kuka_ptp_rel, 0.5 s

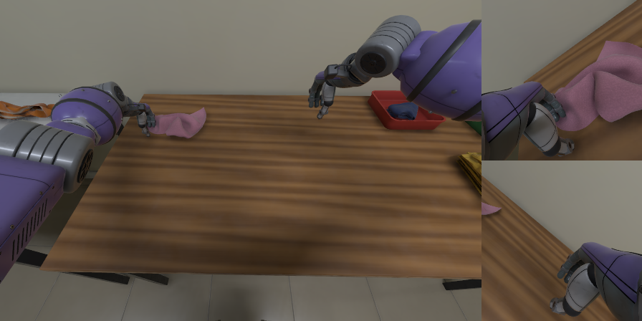R joints 110 52 -83 97 62 -63 43, 610 -216 183, 0 0 -100, 99 11 0, 35, tips 15 22 124, 21 72 125, 4 72 125, -13 73 122. L joints 91 21 -27 18 41 -47 -14, 712 351 17, -5 0 -100, -100 -2 5, 39, tips 15 -19 124, 21 -74 125, 4 -74 125, -13 -75 122. Torso joints 412. Base. Head 0 52. Camera 168 0 506, 62 0 -78, 0 -100 0

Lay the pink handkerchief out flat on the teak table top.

R: GRIP(35.5)
L: PTP_REL {A1 -12.84, A2 7.40, A3 0.18, A4 26.34, A5 -2.04, A6 -8.85, A7 12.02}
L: GRIP(44.5)
L: SET_thumb({thumb_x -0.1, thumb_y 1.0, thumb_z -0.1})
L: SET_index({index_x 0.0, index_y -2.9, index_z -0.1})
L: SET_middle({middle_x -0.5, middle_y -2.5, middle_z -0.2})
L: SET_ring({ring_x 0.0, ring_y -1.3, ring_z 0.0})
